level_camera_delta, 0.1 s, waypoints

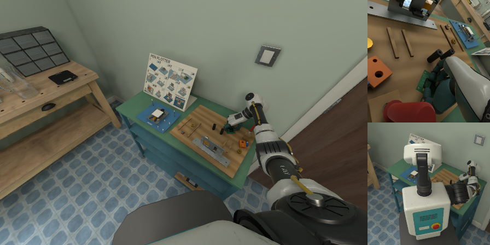R 302 646 480, 0 100 0, -100 0 -5, 10, tips 17 29 106, 18 64 108, 6 44 67, -10 40 59, -21 40 54. Base. Head -15 48. Camera 655, 0 76 65, 100 0 0

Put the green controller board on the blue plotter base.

R487462504501500500490t500509496i501491496m500500498r500501498l500500499 B500500500 E501500
